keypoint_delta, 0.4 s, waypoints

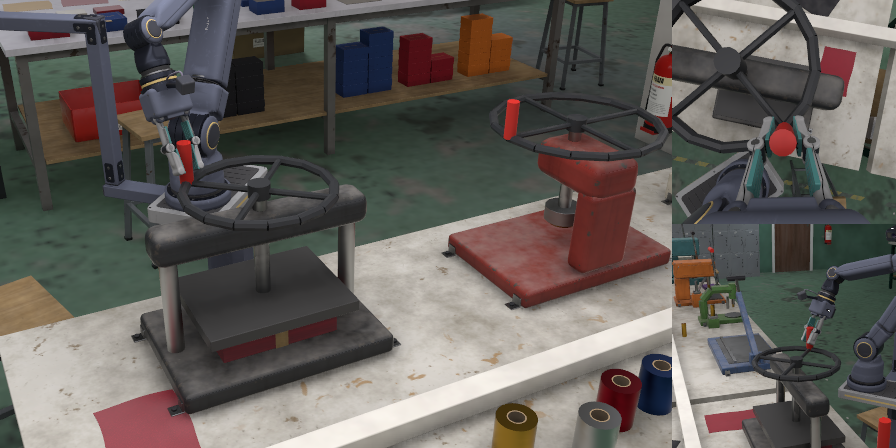R -251 581 1302, 30 89 -35, -76 1 -65, 24. Camera 934, 0 47 88, 100 -1 0

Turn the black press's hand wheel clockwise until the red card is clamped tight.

R544494564480512530504512534
